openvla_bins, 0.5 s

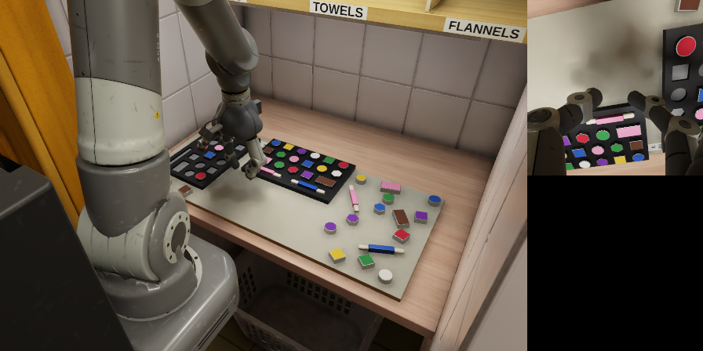R -51 -23 944, 4 77 64, -68 -44 58, 31, tips 0 -28 176, 30 124 157, 0 26 178, -30 124 157. Camera 647, -4 -78 -63

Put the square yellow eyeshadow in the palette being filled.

188 170 71 129 151 147 53 128 128 128 128 128 128 128 128 128 128 128 128
